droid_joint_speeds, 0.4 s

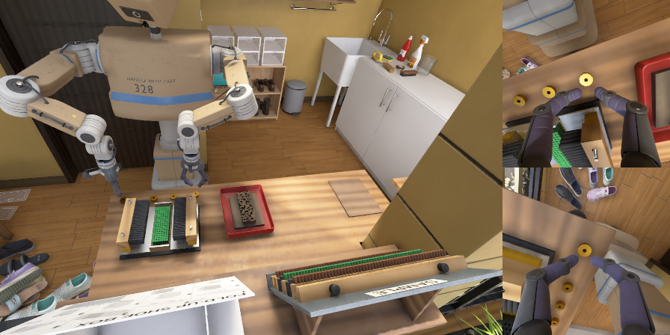R joints 92 22 -121 109 -61 -8 -26, 325 -196 870, -1 0 -100, -94 -34 1, 18, tips 0 -20 144, 0 14 143. L joints 88 7 -113 100 -68 -7 79, 320 106 875, 0 0 -100, 24 97 0, 19, tips 0 21 144, 0 -14 144. Torso joints 571. Base. Camera 1096 153 1689, -72 18 -68, 16 98 8

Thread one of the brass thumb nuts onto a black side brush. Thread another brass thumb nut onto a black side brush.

[-0.03, -0.04, -0.01, -0.03, 0.02, -0.02, -0.07, 0.70, 0.000, -0.016, 0.004, 0.000, 0.025, 0.008, -0.06, -0.01, -0.03, -0.06, 0.04, -0.04, -0.05, 0.70, 0.000, 0.015, 0.004, 0.000, -0.024, 0.006, 0.000, 0.000, 0.000, 0.000]
